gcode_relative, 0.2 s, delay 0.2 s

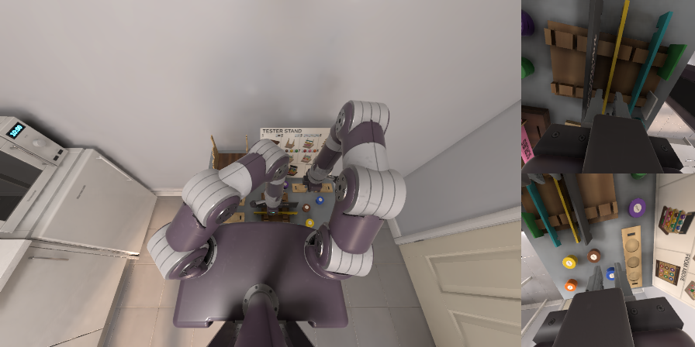R 364 -233 151, 0 1 -100, 100 0 0, 23. L 287 -54 68, -1 0 -100, -100 -1 1, 22. Base. Head 0 60. Camera 9 -2 923, 50 0 -87, 0 -100 0

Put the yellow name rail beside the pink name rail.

T2 G91 G1 X-0.1 Y-0.4 Z-11.1
